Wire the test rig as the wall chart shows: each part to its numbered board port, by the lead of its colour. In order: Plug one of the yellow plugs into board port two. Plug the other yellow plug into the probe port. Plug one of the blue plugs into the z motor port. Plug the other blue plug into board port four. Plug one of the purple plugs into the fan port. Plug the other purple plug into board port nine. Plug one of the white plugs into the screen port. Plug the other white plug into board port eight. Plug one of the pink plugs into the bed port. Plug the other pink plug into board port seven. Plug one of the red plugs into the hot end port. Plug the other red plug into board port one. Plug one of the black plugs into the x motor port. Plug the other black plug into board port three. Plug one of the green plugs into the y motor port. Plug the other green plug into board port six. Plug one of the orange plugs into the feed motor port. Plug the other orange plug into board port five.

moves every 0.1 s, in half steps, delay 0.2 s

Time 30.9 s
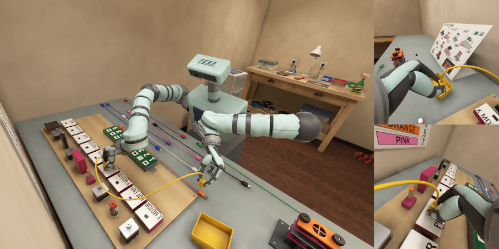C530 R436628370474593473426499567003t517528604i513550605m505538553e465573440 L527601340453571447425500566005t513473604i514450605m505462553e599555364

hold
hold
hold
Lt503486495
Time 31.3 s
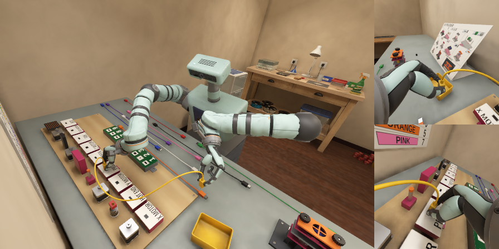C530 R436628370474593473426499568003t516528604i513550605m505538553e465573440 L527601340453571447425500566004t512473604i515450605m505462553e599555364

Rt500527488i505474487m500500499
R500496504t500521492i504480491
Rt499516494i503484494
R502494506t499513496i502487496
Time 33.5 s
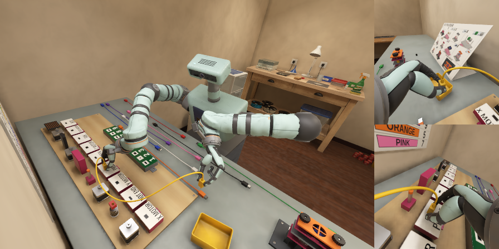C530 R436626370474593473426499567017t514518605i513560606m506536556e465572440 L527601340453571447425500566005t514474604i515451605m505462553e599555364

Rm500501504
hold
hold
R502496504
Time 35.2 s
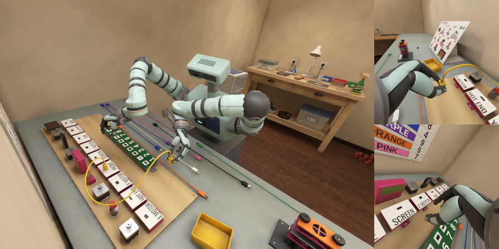C530 R423609406475597492407479531018t513518605i513561606m506537562e448547476 L496605370455570445422499563005t514474604i515451605m505462553e553548380

R441466598532464506500e463514608 L418508585500498502500
R441468596532462506500e464532612 L423514577500498502500
R442468594532462506500e468546614 L432520558
R444468592530464506500e477554611 L450530525500500502500
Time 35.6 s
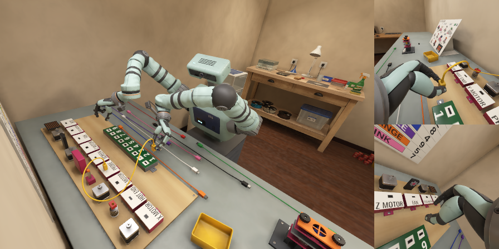C530 R409602428472596507404472497018t513518605i513561606m506537562e440549502 L477608388457570444420499561005t514474604i515451605m505462553e533552397

R450470585528468506500e487552597 L470536498
R464476564522476505500e494542566 L487530489
R479484539514484503500e497528540 L495518490
R493490518e497514514 L500506494
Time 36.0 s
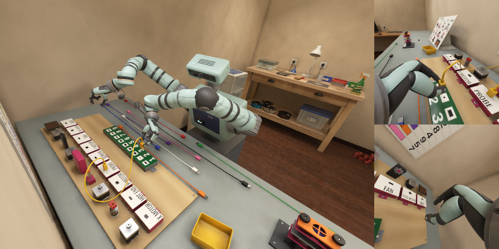C530 R395595448464591519411472464018t513518605i513561606m506537562e436560524 L466616393457570444420499560005t514474604i515451605m505462553e526559401

L502500496
R502496500502500502500
hold
R504496500
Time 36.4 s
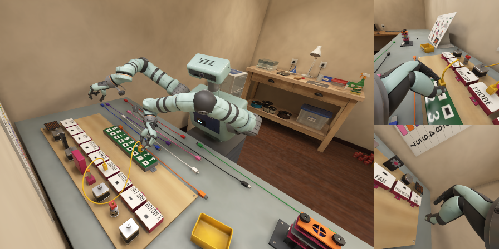C530 R394595451463591520412473460018t513518605i513561606m506537562e436562526 L466618392456570444420499560005t514474604i515451605m505462553e526560401

hold
R504496500
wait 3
R504494498 L504496500
R506494498 L504496498
hold
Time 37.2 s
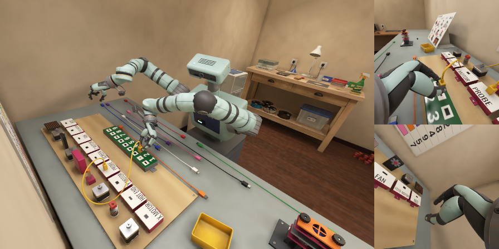C530 R394595450462590520413472460018t513518605i513561606m506537562e436562526 L466618392456570444420499560005t514474604i515451605m505462553e526560401

L504498500
hold
hold
L502500498
L502506498500502500500
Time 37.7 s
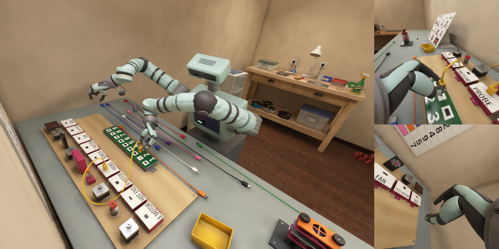C530 R394594450462590520413472460018t513518605i513561606m506537562e436562526 L466618392456570444420499560005t514474604i515451605m505462553e526560401

L502510498500504498500
L504514498500504498500
L504514498500504498500
L502512498
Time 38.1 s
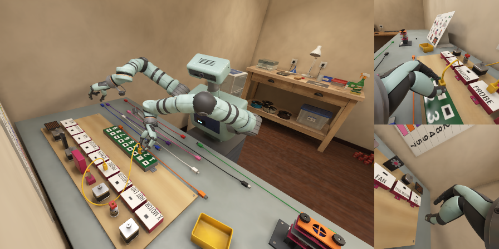C530 R394594450462590520413472460018t513518605i513561606m506537562e436562526 L466621391456571445422500562005t514474604i515451605m505462553e525562400

L502510500
L502508500
L504506500
L504504500500502500500
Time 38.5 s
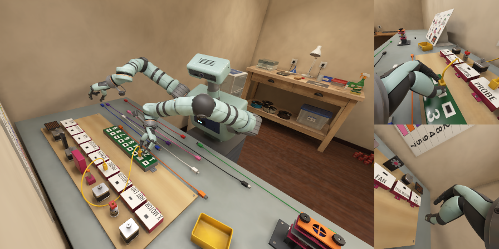C530 R394594450462590520413472460018t513518605i513561606m506537562e436562526 L466623391456571445422500563005t514474604i515451605m505462553e525564399

Lt501485495i501513495
hold
hold
hold
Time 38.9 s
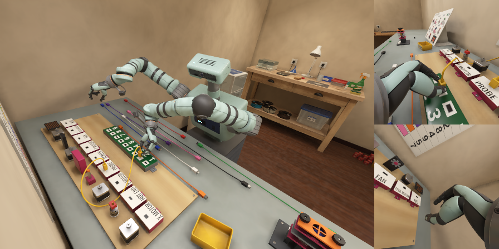C530 R394594450462590520413472460018t513518605i513561606m506537562e436562526 L466624391455571445423500564005t515474604i514451605m505462553e525564399

R502496500 L500498498511500491500t500482493i502516493
L500496498521500479500t502472488i505525487
L500496498528500478500t502469485i506528484
L500498498528500478500i506529484
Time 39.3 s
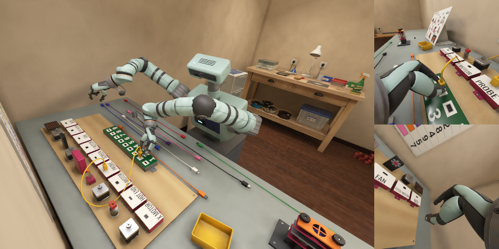C530 R394594450462590520413472460018t513518605i513561606m506537562e436562526 L466624391461578451423501564004t515473604i513451605m505462553e525564399

L500498498528500478500
L500500498526500478500
L502512498515500487500
L502522500506500494500
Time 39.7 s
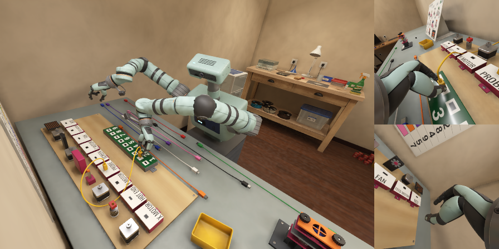C530 R394594450462590520413472460018t513518605i513561606m506537562e436562526 L466624391475591468423501563003t516472604i513450605m505462553e525564398

L502526500
L502526498t499471485i506530483
L502520498
hold
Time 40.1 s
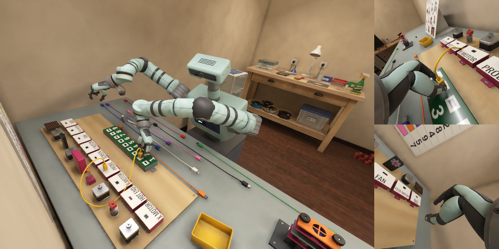C530 R394594451462590520413472460018t513518605i513561606m506537562e436562526 L465628391477593471423501563003t518472604i513451605m505462553e524567398

L502504498
L502496498
hold
L504498500t500470485i506529484
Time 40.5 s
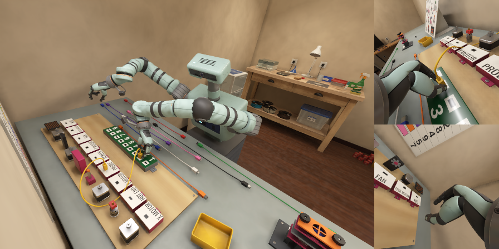C530 R394595450462590521413472460018t513518605i513561606m506537562e436562526 L465628391477593471423501563003t517472604i513451605m505462553e524567398

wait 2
L504498500t500472487i505527486
L504496500t499479492i504520491
L504494500t499483494i503516493
L504490500t498487495i502513495
L504488500t498489496i502511496
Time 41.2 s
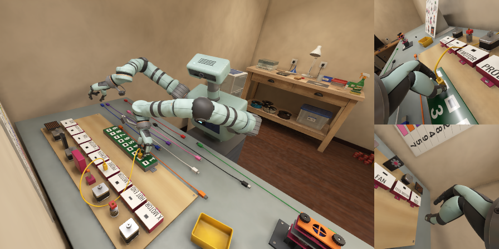C530 R394594450462590520413472460018t513518605i513561606m506537562e436562526 L465628391477593471423501563004t517473604i513451605m505462553e524566398

L504486500t498490497i501509497
Lt499491498i501508498
Lt500492498i501507498
Lt501492498i501506498
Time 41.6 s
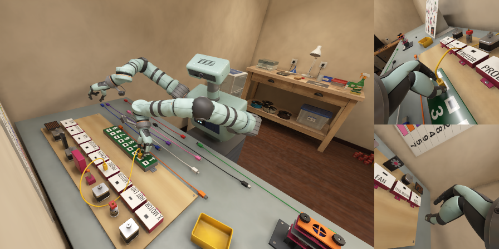C530 R394594450462590520413472460018t513518605i513561606m506537562e436562526 L465627391477593471423501563005t514474604i513450605m505462553e524565398

Lt501493498m500500501
Lt501495499i501505499
Lt500498500i500502500m500500501
Lt500501500i500499500m500500499
Lt500501500m500500499
Lt500502500i500498500
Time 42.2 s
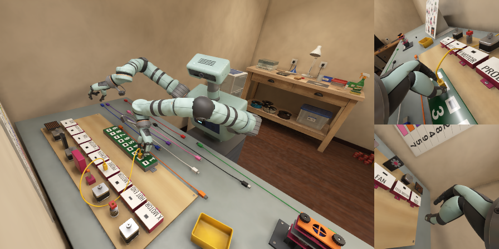C530 R394594450462590520413472460018t513518605i513561606m506537562e436562526 L465626391477593471423501563007t514475605i513449606m505462554e525565398

Lt500502500i500498500
Lt500505500i500494500m500500502
Lt499505500i500492500
Li500494500m500501506
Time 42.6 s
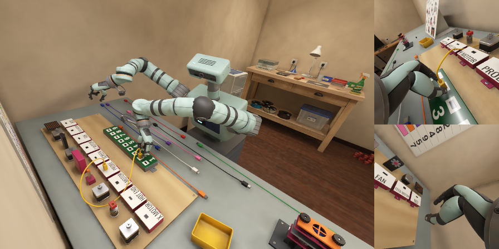C530 R394594450462590520413472460018t513518605i513561606m506537562e436562526 L465626391477593471423501563011t514478605i513446606m505462553e525565398

Lm500501506
Lm500501506
Lm500500504
Lt499500500
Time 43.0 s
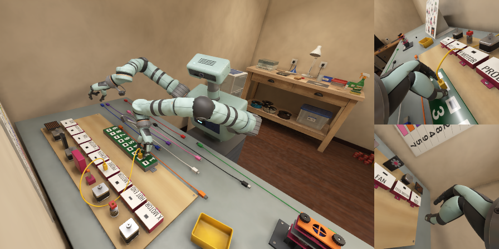C530 R394594450462590520413472460018t513518605i513561606m506537562e436562526 L466626391477593471423501563017t514481605i513440606m505464560e525565398

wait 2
L506494502
L510488507
L517476517
L524462524500502500500
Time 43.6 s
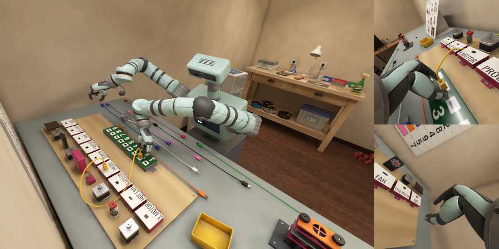C530 R394594450462590520413472460018t513518605i513561606m506537562e436562526 L466626391477593471423501563017t513481605i513440606m506463562e525564398

L533458516500508494500
L542458501501514486500
L548464473502524476500e534468476
L550470447502534468500
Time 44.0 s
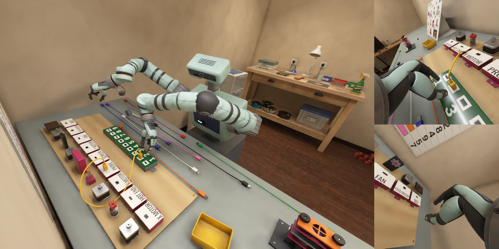C530 R394594450462590520413472460018t513518605i513561606m506537562e436562526 L471618395479594472426503567017t513481605i513440606m506463562e530556398

L552474437502538464500
L554472437503540462500
L554474437503540462500
L552474437503540462500
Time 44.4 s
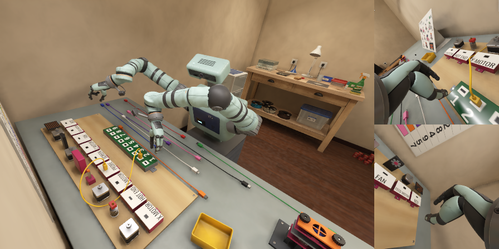C530 R394594450462590520413472460018t513518605i513561606m506537562e436562526 L483612384495597478448517584017t513481605i513440606m506463562e541548391

L552474437503540462500
L552474437503540462500
L554476437501540462500
R506496498502500500500 L554476437501542462500e558494466
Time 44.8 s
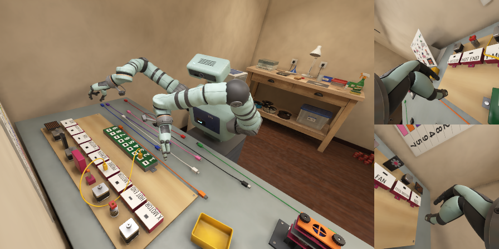C530 R394594450462590520413472460018t513518605i513561606m506537562e436562526 L495607370517596478483524595017t513481605i513440606m505463562e554541386

R517496489508494501500 L552474439502542464500e563502460
R532496474518488501500 L554476437502540464500e563506462
R551496457532480502500 L554476437503540462500e565508464
R566498442540472503500 L556476440503540462500e564506472
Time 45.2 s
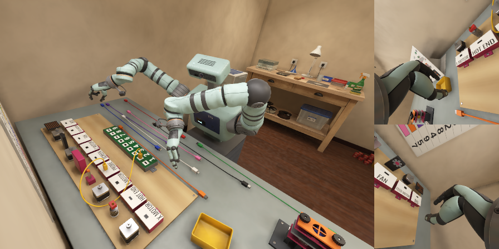C530 R396594448461589523414474456018t513518605i513561606m506537562e436560523 L507602356536589472521522595017t513481605i513440606m505463562e569540379

R570498437544468501500 L556476440501540462500
R568498440544470501500 L554478441500538464500e563512480
R557498454536476502500 L543482455502532472500e554522478
R540498467524482502500 L530486468501522480500e537518482
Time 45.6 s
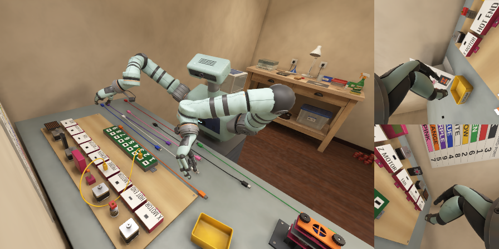C530 R410594437452578540426490433018t513518605i513561606m506537562e439551506 L520597342549577460554509584017t513481605i513440606m506463562e585541374

R521498485512490499500 L515488485501512488500
R506498498 L504494498
R500498504
hold
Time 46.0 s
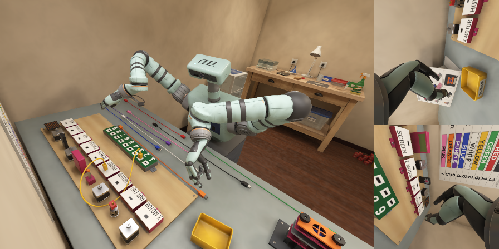C530 R417594431447570547434500425018t513518605i513561606m506537562e441548500 L526595336553571454566500575017t513481605i513440606m506463562e591543373

hold
hold
hold
R500498504
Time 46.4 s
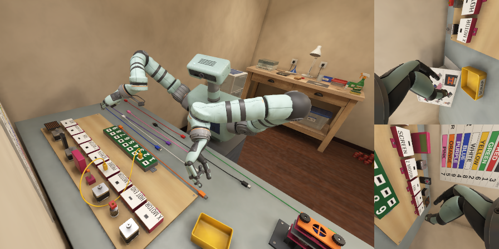C530 R417594431447571547434500425018t513518605i513561606m506537562e441548500 L526595336553571454566500575017t513481605i513440606m506463562e590543373

hold
hold
hold
hold
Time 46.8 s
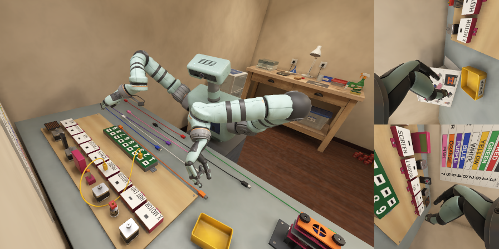C530 R416594431447571547434500425018t513518605i513561606m506537562e441548500 L525595336553571454566500575017t513481605i513440606m506463562e590543373

B497495500
B491487500
R499496508 L499492508498500500500 B485477500
B480468499
B475461499
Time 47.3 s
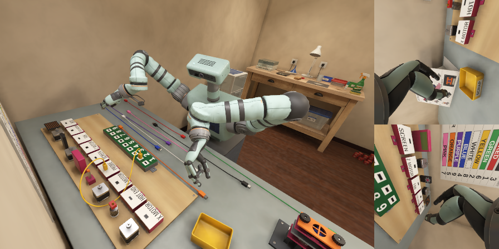C530 R415594436447570547434500425018t513518605i513561606m506537562e439548507 L524595341553571454566500575017t513481605i513440606m506463562e589543379

B471456499
B468451499
B466447499
B466445499
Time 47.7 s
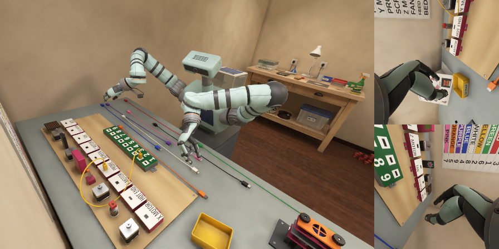C530 R408594459447571547434500425018t513518605i513561606m506537562e432548529 L517595364553571454566500575017t513481605i513440606m506463562e582543401

B466446499
L500498502 B466448499
B468451498
B472457499
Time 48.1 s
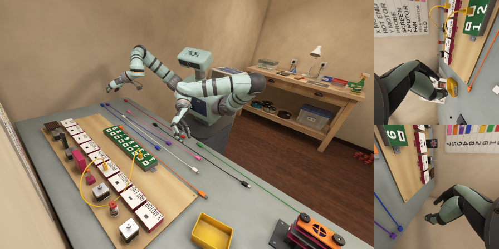C530 R399595488447571547434500425018t513518605i513561606m506537562e424548557 L508594392553571453566500575017t513481605i513440606m506463562e573543428

B477463499
B481471499
B487480500
B493489500
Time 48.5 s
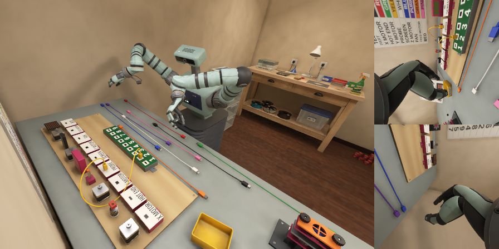C530 R394595508448571547433500425018t513518605i513561606m506537562e419548576 L502594412553571453567500575017t513481605i513440606m506463562e567543447

hold
hold
hold
hold
